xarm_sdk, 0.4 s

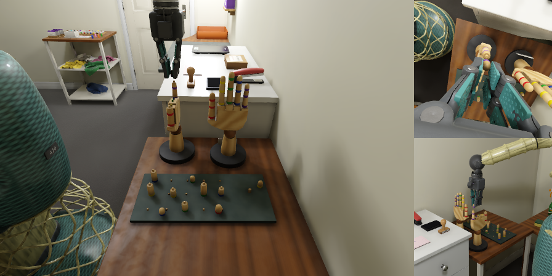R 581 96 301, 1 0 -100, 100 -4 1, 12. Base. Camera 674 -526 506, 2 81 -58, 100 -1 2
arm.set_servo_cartesian([580.9, 95.6, 300.8, 179.5, -0.2, 88.0])
arm.set_gripper_position(94)
base.move(0.0, 0.0, 0.0)

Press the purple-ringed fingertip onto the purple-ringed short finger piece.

arm.set_servo_cartesian([581.4, 101.3, 295.1, 179.5, -0.2, 88.0])
arm.set_gripper_position(3)
base.move(-0.1, 0.0, 0.0)
